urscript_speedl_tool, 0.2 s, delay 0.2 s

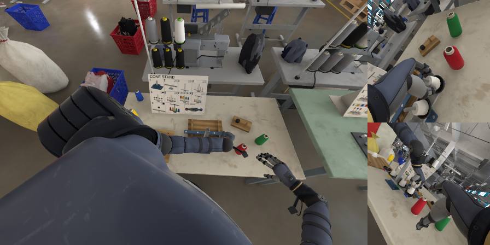R 418 722 145, -34 80 49, -42 -60 68, 96, tips 15 -12 123, 21 106 124, 4 106 125, -13 107 122, -28 104 102. L 273 795 300, 1 100 -1, -56 0 -83, 28, tips 15 -23 125, 24 -65 126, 6 -66 125, -10 -43 56, -22 -42 51. Base. Head 44 60. Camera 889, 0 87 50, 100 0 0

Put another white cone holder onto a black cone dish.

speedl(in_tool([0.000, 0.000, 0.000, 0.00, 0.00, 0.00]), a=5) # right
rq_move(0) # right
set_thumb([0.000, 0.000, 0.000]) # right
set_index([0.000, 0.000, 0.000]) # right
set_middle([0.000, 0.000, 0.000]) # right
set_ring([0.000, 0.000, 0.000]) # right
set_little([0.000, 0.000, 0.000]) # right
speedl(in_tool([0.000, -0.002, 0.018, 0.00, 0.00, 0.00]), a=5) # left
rq_move(221) # left
set_thumb([0.000, 0.000, 0.000]) # left
set_index([0.000, 0.000, 0.000]) # left
set_middle([0.000, 0.000, 0.000]) # left
set_ring([0.000, 0.000, 0.000]) # left
set_little([0.000, 0.000, 0.000]) # left
set_base([0.000, 0.000, 0.00])
set_head([0.00, 0.00])
